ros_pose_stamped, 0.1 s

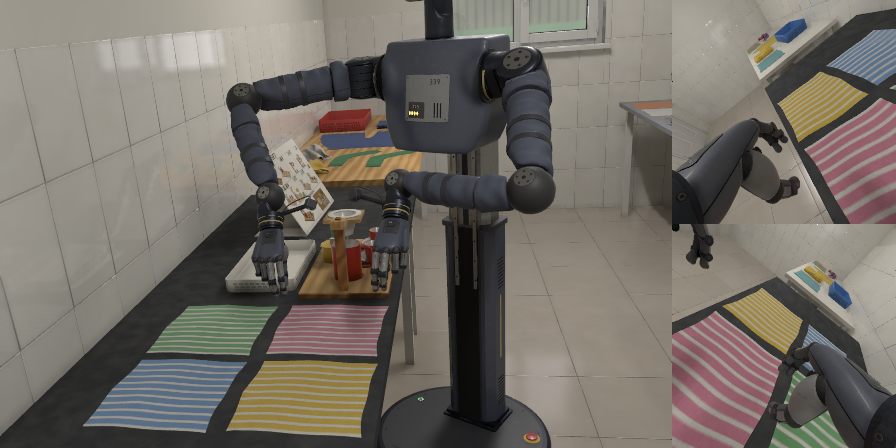R 508 -179 111, -2 8 -100, 83 55 3, 47, tips 15 16 124, 24 77 125, 6 78 125, -9 40 66, -21 39 59. L 429 59 145, 9 -4 -99, -90 -42 -7, 51, tips 15 -18 124, 23 -88 126, 6 -79 125, -10 -40 65, -21 -39 59. Base. Camera 1483 842 706, -72 -62 -31, -63 77 -8
right_pose: {position: {x: 0.5083, y: -0.1786, z: 0.1110}, orientation: {x: -0.472, y: -0.881, z: -0.033, w: 0.027}}
right_gripper: {position: 0.0465}
right_thumb: {thumb_x: 0.0150, thumb_y: 0.0160, thumb_z: 0.1243}
right_index: {index_x: 0.0236, index_y: 0.0772, index_z: 0.1250}
right_middle: {middle_x: 0.0061, middle_y: 0.0778, middle_z: 0.1254}
right_ring: {ring_x: -0.0094, ring_y: 0.0402, ring_z: 0.0661}
right_little: {little_x: -0.0209, little_y: 0.0387, little_z: 0.0593}
left_pose: {position: {x: 0.4288, y: 0.0588, z: 0.1452}, orientation: {x: -0.842, y: 0.537, z: -0.051, w: 0.008}}
left_gripper: {position: 0.0507}
left_thumb: {thumb_x: 0.0152, thumb_y: -0.0177, thumb_z: 0.1241}
left_index: {index_x: 0.0234, index_y: -0.0883, index_z: 0.1256}
left_middle: {middle_x: 0.0062, middle_y: -0.0786, middle_z: 0.1248}
left_ring: {ring_x: -0.0098, ring_y: -0.0401, ring_z: 0.0650}
left_little: {little_x: -0.0214, little_y: -0.0392, little_z: 0.0590}
base: {forward: 0.0000, left: 0.0000, turn_left: 0.000}

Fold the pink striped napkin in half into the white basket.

right_pose: {position: {x: 0.5109, y: -0.1776, z: 0.0899}, orientation: {x: -0.452, y: -0.891, z: -0.032, w: 0.032}}
right_thumb: {thumb_x: 0.0152, thumb_y: 0.0155, thumb_z: 0.1243}
right_index: {index_x: 0.0236, index_y: 0.0777, index_z: 0.1256}
right_middle: {middle_x: 0.0061, middle_y: 0.0784, middle_z: 0.1254}
right_ring: {ring_x: -0.0104, ring_y: 0.0402, ring_z: 0.0661}
right_little: {little_x: -0.0215, little_y: 0.0387, little_z: 0.0590}
left_pose: {position: {x: 0.4146, y: 0.0264, z: 0.1201}, orientation: {x: -0.842, y: 0.537, z: -0.048, w: -0.006}}
left_gripper: {position: 0.0460}
left_thumb: {thumb_x: 0.0152, thumb_y: -0.0227, thumb_z: 0.1241}
left_index: {index_x: 0.0234, index_y: -0.0863, index_z: 0.1257}
left_middle: {middle_x: 0.0062, middle_y: -0.0756, middle_z: 0.1248}
left_ring: {ring_x: -0.0098, ring_y: -0.0411, ring_z: 0.0650}
left_little: {little_x: -0.0205, little_y: -0.0391, little_z: 0.0597}
base: {forward: -0.0001, left: 0.0000, turn_left: -0.001}
